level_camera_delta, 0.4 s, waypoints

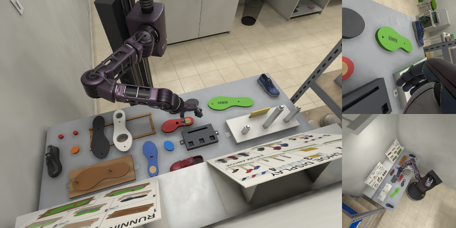R 59 702 421, 23 91 -34, 78 4 63, 61, tips 12 2 105, 17 76 105, 3 76 105, -10 77 102, -23 78 90. Base. Camera 1640, -4 84 54, 100 4 0

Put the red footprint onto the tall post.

R458521515486450497500t500500500i500500500m500500500r500500500l500500500 B500500500
